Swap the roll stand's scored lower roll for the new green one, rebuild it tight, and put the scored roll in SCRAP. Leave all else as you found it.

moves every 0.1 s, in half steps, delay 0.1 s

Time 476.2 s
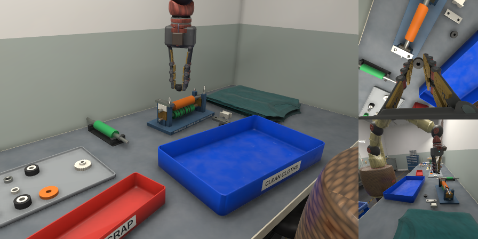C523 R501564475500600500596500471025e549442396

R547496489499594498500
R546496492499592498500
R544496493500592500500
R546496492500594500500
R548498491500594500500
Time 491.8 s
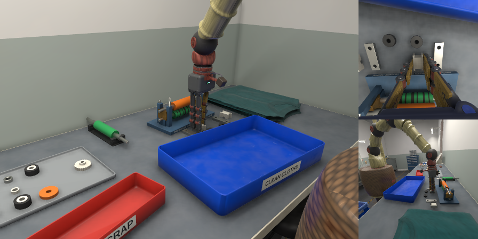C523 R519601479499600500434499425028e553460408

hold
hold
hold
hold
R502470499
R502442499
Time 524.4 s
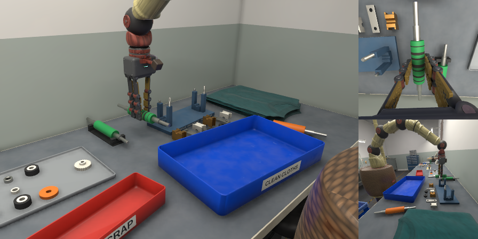C523 R470588462500600499433500426031e529460396

R504550501
R506528498
R504508499
hold
hold
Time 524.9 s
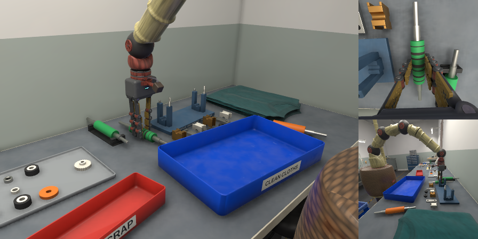C523 R471601462500600500433500425031e527468398

hold
R503496501
R503494503
hold
hold
hold
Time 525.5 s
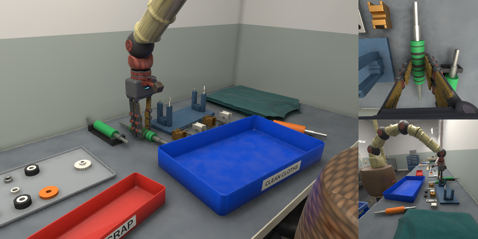C523 R471601462500600500434500425031e527469399

R504496499500500500519
hold
R504494499
hold
hold
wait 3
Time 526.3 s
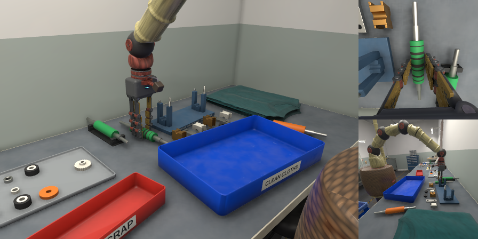C523 R471601462500600500434500425039e527468399

hold
hold
hold
hold
hold
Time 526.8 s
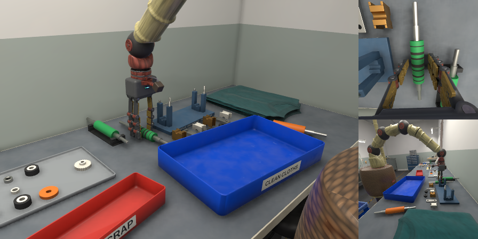C523 R471601462500600500434500425050e527469399

hold
R504496499
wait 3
R502472499
R502446499500500500510
R492426501
R480434497500502500500
R444456499500504500500
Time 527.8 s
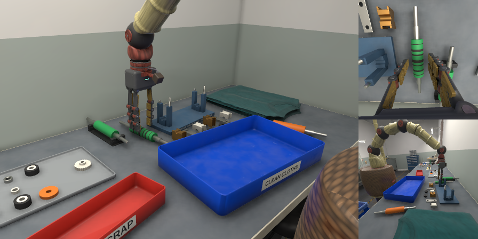C523 R470592462500600500434500425050e528463397

R413480500499504498500
R391496499499506498500
R389498500500506500500
R412496498501504502500
R442494498
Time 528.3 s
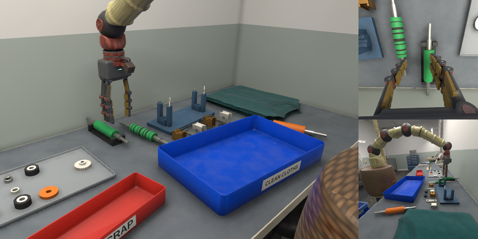C523 R448587462501600500430501428060e518474396

R474494499501502502500
hold
hold
R504496499501500502500
hold
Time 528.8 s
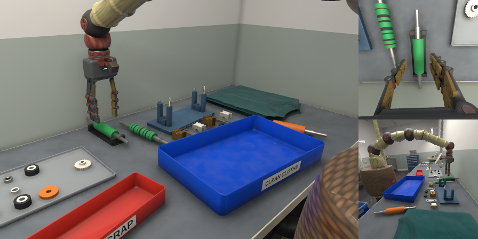C523 R440587462501600500429500429060e514481396

hold
R501510497
R503524497
R503540497
R502540499501500502500
